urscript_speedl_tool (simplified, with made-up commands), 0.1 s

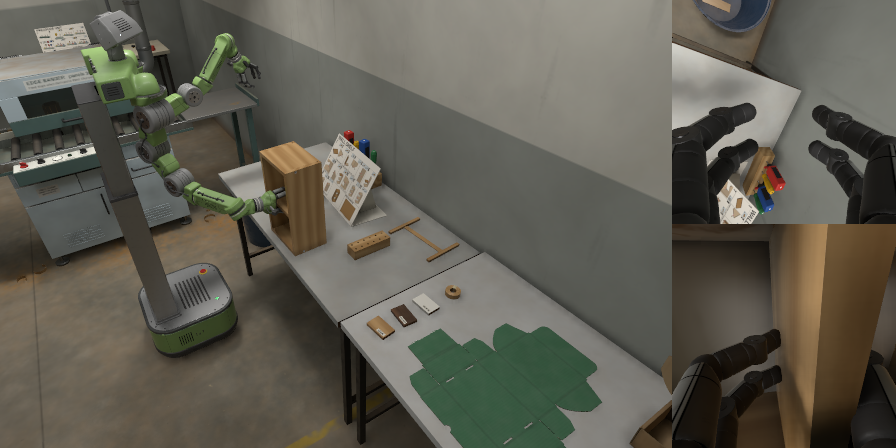R -216 1006 1585, 84 16 52, -13 99 -9, 8, tips 18 -7 143, 18 17 147, -18 17 147, -18 -8 144. L -468 755 2363, 38 87 32, 47 -48 74, 47, tips 18 31 146, 18 -32 146, -18 -32 147, -18 32 147. Base. Camera 1211, -2 59 81, 100 4 0

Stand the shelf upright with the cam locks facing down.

right: speedl(in_tool([0.006, 0.009, -0.006, 0.00, 0.00, 0.00]), a=5)
right: rq_move(255)
right: set_thumb([0.000, -0.150, 0.090])
right: set_index([0.000, 0.310, 0.160])
right: set_middle([0.000, 0.310, 0.160])
right: set_ring([0.000, -0.240, 0.140])
left: speedl(in_tool([0.006, -0.002, -0.005, 0.00, 0.00, 0.00]), a=5)
left: rq_move(159)
left: set_thumb([0.000, 0.000, 0.000])
left: set_index([0.000, 0.000, 0.000])
left: set_middle([0.000, 0.000, 0.000])
left: set_ring([0.000, 0.000, 0.000])
set_base([0.000, 0.000, 0.00])
